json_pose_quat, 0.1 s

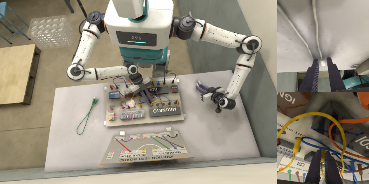R 373 97 56, 51 49 -71, -68 73 0, 10. L 203 412 20, -62 -37 -69, 52 -86 0, 21. Base. Camera 666 150 1017, -34 -14 -93, -16 98 -9
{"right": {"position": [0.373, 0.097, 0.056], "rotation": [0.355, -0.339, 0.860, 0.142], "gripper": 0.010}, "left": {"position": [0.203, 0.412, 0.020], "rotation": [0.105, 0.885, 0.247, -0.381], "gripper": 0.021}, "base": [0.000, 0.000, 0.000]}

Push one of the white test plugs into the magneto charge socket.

{"right": {"position": [0.373, 0.097, 0.049], "rotation": [0.346, -0.341, 0.863, 0.140], "gripper": 0.000}, "left": {"position": [0.196, 0.408, 0.018], "rotation": [0.106, 0.884, 0.247, -0.382]}}
